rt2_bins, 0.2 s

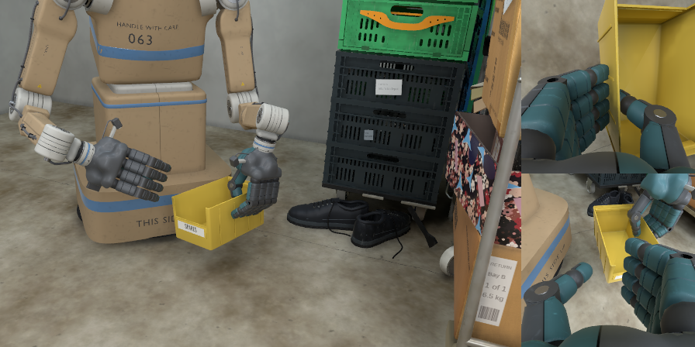R 440 -95 307, -8 87 -49, 96 19 18, 48, tips 0 -39 181, 43 35 183, 14 35 183, -14 35 183, -43 35 183. L 529 148 224, -3 -25 -97, -91 -39 13, 0, tips 0 16 180, 43 -8 183, 14 -8 183, -14 -8 183, -43 -8 183. Camera 1664 -363 828, -83 41 -37, 42 91 5

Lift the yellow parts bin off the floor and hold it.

0 125 152 106 131 121 130 186 128 129 127 128 128 128 128 128 128 128 128 128 128 128 128 128 128 128 128 128 128 254 128 128 128 128 128 128 128 128 128 128 128 128 128 128 128
